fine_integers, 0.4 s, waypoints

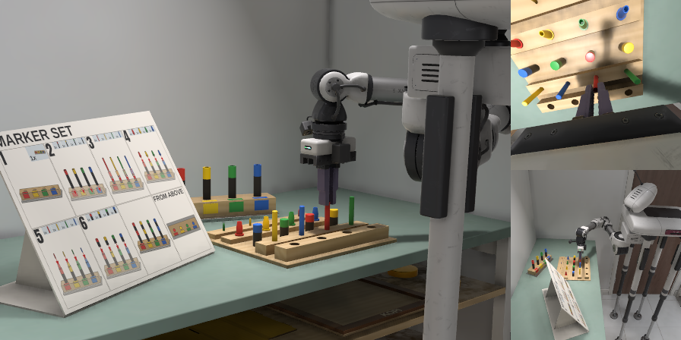R 547 -48 91, 0 1 -100, -1 -100 -1, 9. Base. Camera -597 1136 429, 74 -65 -17, -66 -76 1
54683,-4830,9142,-31341,112,77,918,0,0,0

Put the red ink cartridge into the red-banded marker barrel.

55290,-4717,14329,-31338,123,57,813,2,-5,0
